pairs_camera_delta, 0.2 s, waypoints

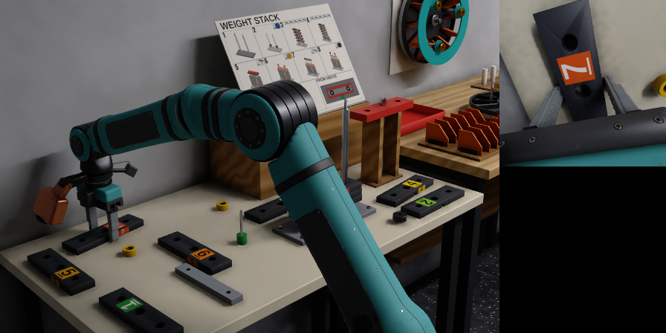R -341 151 1622, 3 93 36, 76 21 -62, 65. Camera 719, -3 -94 -35

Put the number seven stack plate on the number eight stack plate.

position x=+0 y=+1 z=-1 grip=-40
